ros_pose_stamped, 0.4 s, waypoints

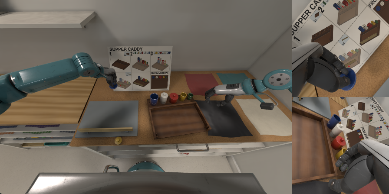R 431 -348 944, 0 0 -100, 57 82 0, 32, tips 15 24 124, 21 70 125, 4 70 125. L 564 197 946, 0 0 -100, -98 18 0, 5, tips 16 -35 124, 22 -54 125, 4 -56 126. Base. Head 0 52. Camera 143 0 1356, 62 0 -79, 0 -100 0
right_pose: {position: {x: 0.4311, y: -0.3475, z: 0.9438}, orientation: {x: -0.300, y: -0.954, z: 0.001, w: 0.002}}
right_gripper: {position: 0.0316}
right_thumb: {thumb_x: 0.0148, thumb_y: 0.0235, thumb_z: 0.1242}
right_index: {index_x: 0.0210, index_y: 0.0704, index_z: 0.1252}
right_middle: {middle_x: 0.0040, middle_y: 0.0700, middle_z: 0.1251}
left_pose: {position: {x: 0.5642, y: 0.1967, z: 0.9464}, orientation: {x: -0.639, y: 0.769, z: 0.000, w: 0.001}}
left_gripper: {position: 0.0055}
left_thumb: {thumb_x: 0.0157, thumb_y: -0.0346, thumb_z: 0.1243}
left_index: {index_x: 0.0221, index_y: -0.0541, index_z: 0.1250}
left_middle: {middle_x: 0.0040, middle_y: -0.0560, middle_z: 0.1258}
base: {forward: 0.0000, left: 0.0000, turn_left: 0.000}
head: {pan: 0.002, tilt: 0.907}

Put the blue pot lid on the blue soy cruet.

right_pose: {position: {x: 0.4227, y: -0.3309, z: 0.9428}, orientation: {x: -0.299, y: -0.954, z: 0.001, w: 0.002}}
right_gripper: {position: 0.0320}
right_thumb: {thumb_x: 0.0146, thumb_y: 0.0235, thumb_z: 0.1242}
right_middle: {middle_x: 0.0040, middle_y: 0.0695, middle_z: 0.1255}
left_pose: {position: {x: 0.5456, y: 0.1186, z: 0.9542}, orientation: {x: -0.630, y: 0.777, z: 0.001, w: 0.001}}
left_gripper: {position: 0.0000}
left_thumb: {thumb_x: 0.0157, thumb_y: -0.0485, thumb_z: 0.1192}
left_index: {index_x: 0.0206, index_y: -0.0472, index_z: 0.1220}
left_middle: {middle_x: 0.0040, middle_y: -0.0490, middle_z: 0.1228}
base: {forward: -0.0002, left: 0.0000, turn_left: 0.000}
head: {pan: 0.000, tilt: 0.907}
